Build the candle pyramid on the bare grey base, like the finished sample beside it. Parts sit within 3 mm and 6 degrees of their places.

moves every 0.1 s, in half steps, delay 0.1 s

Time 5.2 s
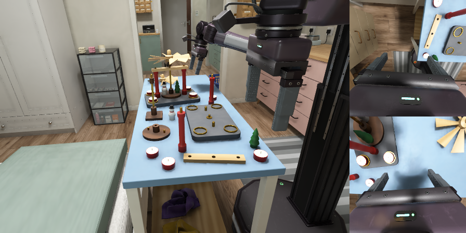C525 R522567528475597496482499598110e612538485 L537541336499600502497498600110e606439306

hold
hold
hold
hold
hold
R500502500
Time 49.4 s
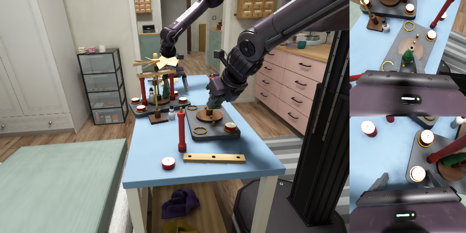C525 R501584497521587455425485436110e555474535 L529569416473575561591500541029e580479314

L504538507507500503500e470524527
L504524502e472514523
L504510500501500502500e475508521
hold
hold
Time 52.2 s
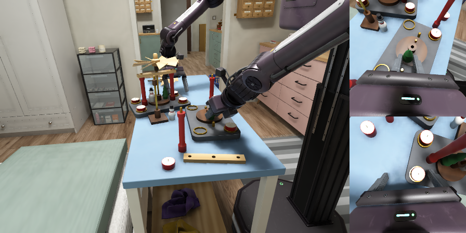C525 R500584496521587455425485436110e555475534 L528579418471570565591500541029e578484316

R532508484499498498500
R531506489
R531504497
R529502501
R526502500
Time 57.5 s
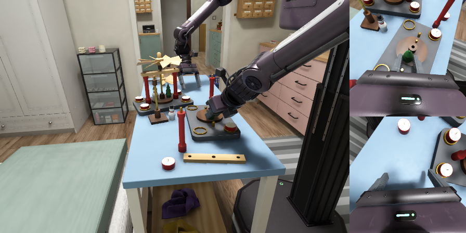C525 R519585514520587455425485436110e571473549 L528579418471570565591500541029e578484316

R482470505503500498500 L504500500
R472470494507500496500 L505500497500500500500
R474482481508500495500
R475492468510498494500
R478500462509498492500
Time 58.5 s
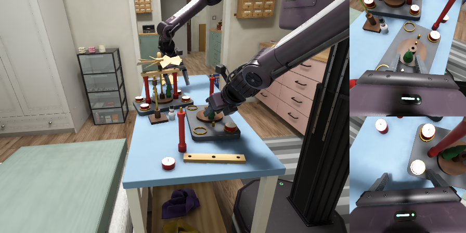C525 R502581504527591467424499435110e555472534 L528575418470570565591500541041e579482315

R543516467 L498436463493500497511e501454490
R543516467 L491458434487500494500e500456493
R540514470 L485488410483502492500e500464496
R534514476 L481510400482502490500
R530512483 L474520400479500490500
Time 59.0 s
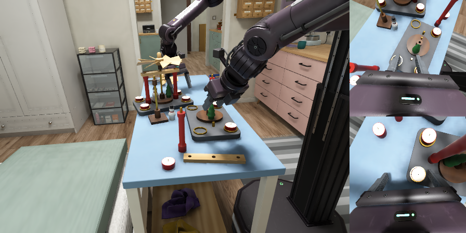C525 R505583500527590467424499435110e555474534 L525565402474578558591500541050e586472309

R531510492 L467522407477500491500
R534510497 L457522414477500491500
R536510501 L444522424479500490500e419490547
R538508504501498497500 L434522431480500491500
R541508509 L428520439478500492500
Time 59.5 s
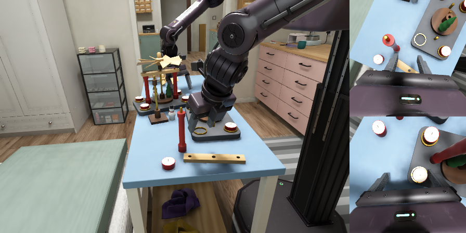C525 R506585501526591466424498435110e555474535 L511571378482589541591500541052e584468310

R546508516 L427522449479500490500
R549508521 L435524458480502491500
R551508524 L452528474484502494500
R557508523 L476528489490502495500
R565512516 L503528505495504496500
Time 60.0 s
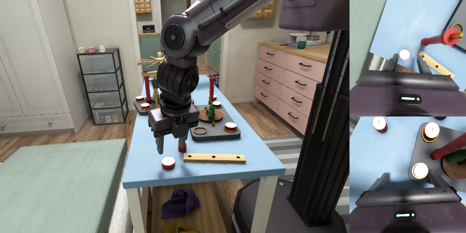C525 R505585504523591466423495436110e559473538 L491578365489596526591500541052e568467322

L518518513
L527508520
hold
hold
R553512502
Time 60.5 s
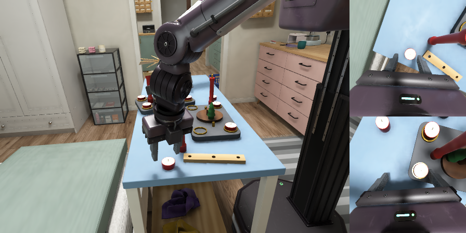C525 R507585506523591466423495437110e560473540 L489580363488596524591501542052e565469326

hold
hold
L528504525
R551512498 L529508527e458520553
R554512503 L530524533501506494500
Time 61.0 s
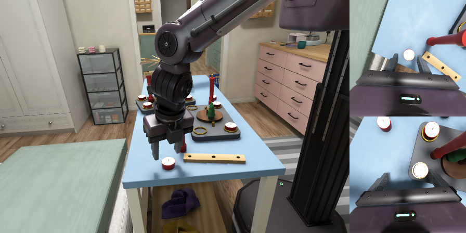C525 R508585507523591466423495437110e560473540 L489581364489596524591500542052e564469326

R559512510501494490500 L530536535
R560514516 L532538532
R562514522 L531530526502506499482
R566512524 L531520526
R568512525 L536510529
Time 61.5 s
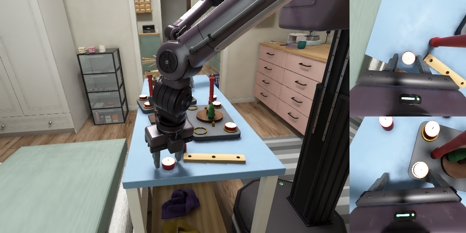C525 R509585508522591465423494437110e562473542 L489589365489596524591500542052e563473328

R567512526 L535502532
R567510523e461526458
R566510524
R561510525
R561510528 L536502529503508493496
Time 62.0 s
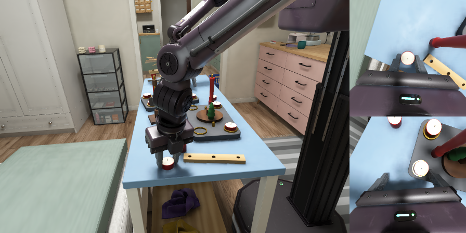C525 R513585514522591465423495437110e566473545 L489589365488596524591501542037e563474328

R562508529503494491500 L536496529
R559508529503496491500 L536476529502506496500
R556508524 L544456531502502496500e478492528
R550508518 L564444533501496497500e489482509
L584446539501492497500e505484497
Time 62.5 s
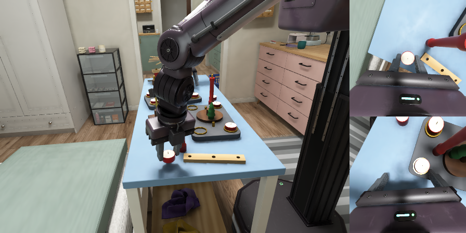C525 R516585518522591466422495437110e569473548 L493580367488597523589501545037e566468324

L598464546502488499500e506496491
L602480558502484499500
L584488565501480497500
L555488574501478497500
L534492587499480498500
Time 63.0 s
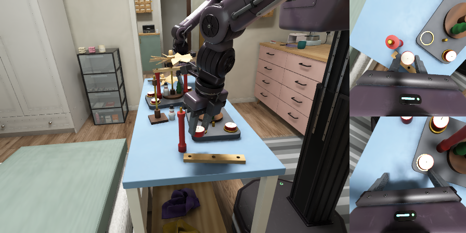C525 R518585520523591466422497438110e570473548 L514572384485596522581500559037e573466318

L519500592500482500500e426514574
L511522583500484500500e428524580
L507540562500488500500
L505544530
L503534505501498502500
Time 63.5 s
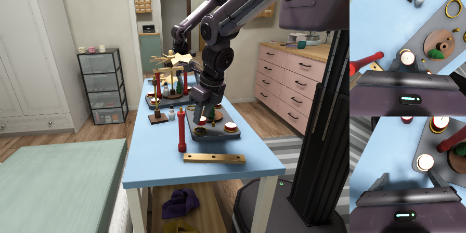C525 R518585520523591466422496437110e569473548 L517577403483597519573499569037e562470329

L504518495
hold
hold
hold
R524490504501500494500
R527472520502508496460
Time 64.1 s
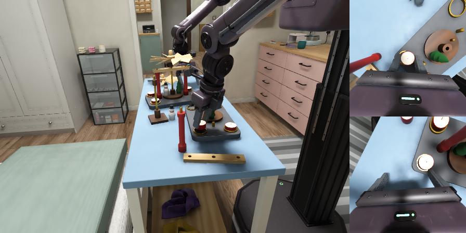C525 R518585520523591466422497438110e569473548 L517580403482596519572500569037e561473330

R543460527503518498460
R563462521503524498460
R568476495506530498500
R564488459507534500460
R561496440507532500466 L503504498
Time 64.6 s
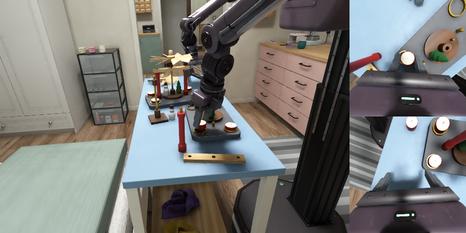C525 R531577522516593466410499457079e590470559 L517580403482596519572500569037e561473330

R555496434507532503500
R546494430507534503500
R537494429508534502500
R522494424507532500500
R509496418507532500500
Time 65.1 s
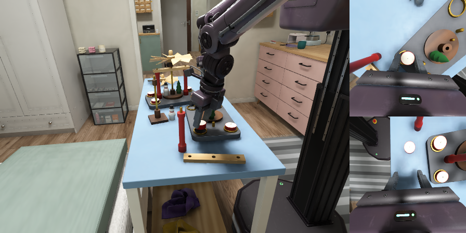C525 R543575503504595470401500487052e598470561 L517580403482596520572500569037e561473330

R503506420507530500500
R500514429506526501500e394512461
R501524454504518500500
R503528482
R505520497500502500500
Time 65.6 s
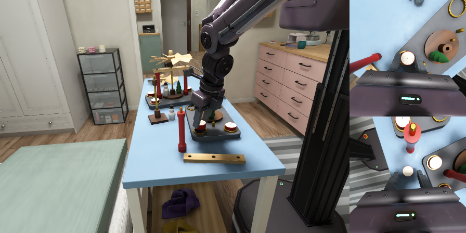C525 R542577485497597475400500510052e586472558 L516580403482596520572500569037e561473330

hold
hold
hold
hold
hold
L504502495
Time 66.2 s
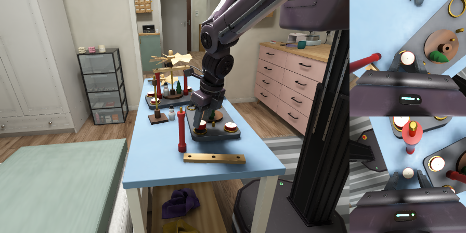C525 R542580485497597475401500511052e585473557 L517580403482596520572500569037e561473330

L503504491
L501504487
L500504486
L502504489
hold
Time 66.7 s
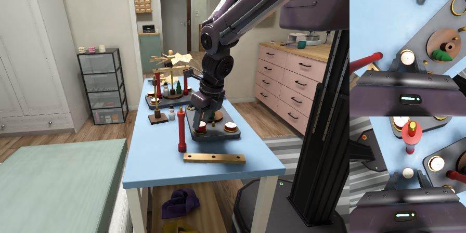C525 R542580485497597475401500511052e585472557 L516581401482596519572500569037e562473329

L505508497
L503512498
L504512500
L504512500
L505512497
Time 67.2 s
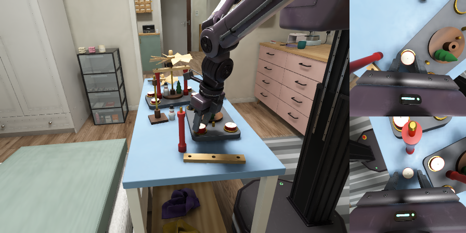C525 R542580485497597475401500511052e585472557 L516583401482596520572500569037e562475330

L505508497
hold
hold
L505504497499500498512
L505502497
hold
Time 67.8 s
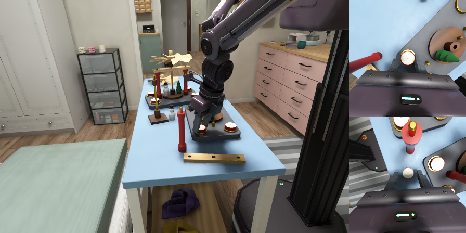C525 R542580485497597475401500511052e585473557 L516583401482596519572500569037e562475330

hold
hold
hold
L503500498
L503496498
L503480498
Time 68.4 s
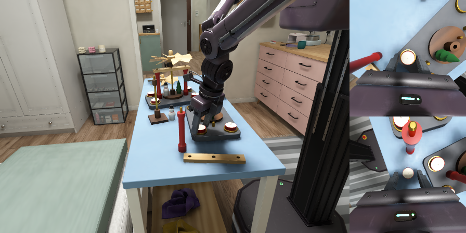C525 R542580485497597475401500511052e585472557 L516583401482597519572499569049e562474330

L499464503501498502494
L482454528501490502500e469488541
L465456556501484502500e452492569
L453466575502480503500e447502584
L449478580502478503500
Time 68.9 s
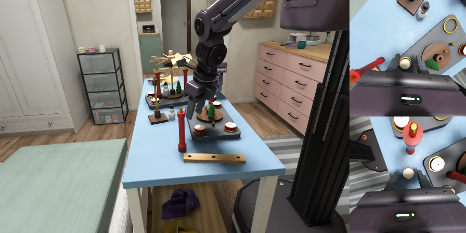C525 R542580485497597475401500511052e585473557 L508572411478596519564500577043e557470337

L449482583502476503500
L452486581503476505500
L453492575503478505500
L458502565502480503500e474520607
L473514543499486503500e483522589
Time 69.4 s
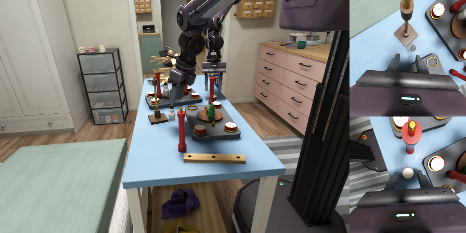C525 R542580485497597475401500511052e585473557 L495569432472595516548499588043e549473355

L488518522499494503500
L502516506
hold
hold
hold
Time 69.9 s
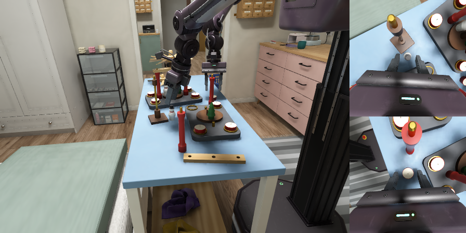C525 R542579485497597475401500511052e585473557 L491572437470594515544500590043e547475364

L506520498
L508540497
L507556496
L507562496
L508552497
